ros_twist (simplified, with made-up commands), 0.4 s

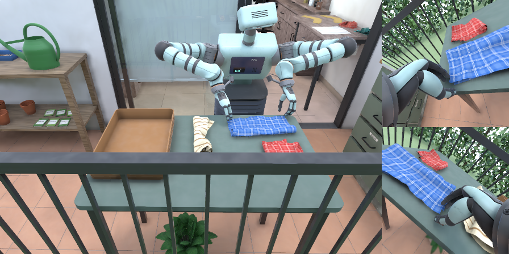R 582 -136 846, 2 26 -97, 99 13 5, 29, tips 12 18 105, 18 60 106, 3 60 105. L 548 122 846, 14 -23 -96, -87 -49 -1, 29, tips 13 -19 104, 18 -60 106, 4 -60 105. Base. Camera 1523 -262 1468, -81 -4 -59, -4 100 -2

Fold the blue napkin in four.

right_twist: {linear: {x: -0.029, y: -0.016, z: 0.068}, angular: {x: -0.07, y: 0.06, z: -0.06}}
right_gripper: {position: 0.036}
right_thumb: {thumb_x: -0.001, thumb_y: -0.008, thumb_z: -0.001}
right_index: {index_x: 0.000, index_y: 0.007, index_z: 0.000}
right_middle: {middle_x: 0.000, middle_y: 0.008, middle_z: 0.000}
left_twist: {linear: {x: -0.016, y: 0.018, z: 0.068}, angular: {x: 0.08, y: 0.05, z: -0.37}}
left_gripper: {position: 0.036}
left_thumb: {thumb_x: 0.000, thumb_y: 0.007, thumb_z: 0.000}
left_index: {index_x: 0.000, index_y: -0.008, index_z: 0.000}
left_middle: {middle_x: 0.000, middle_y: -0.005, middle_z: 0.000}
cmd_vel: {linear: {x: 0.000, y: 0.000}, angular: {z: 0.000}}
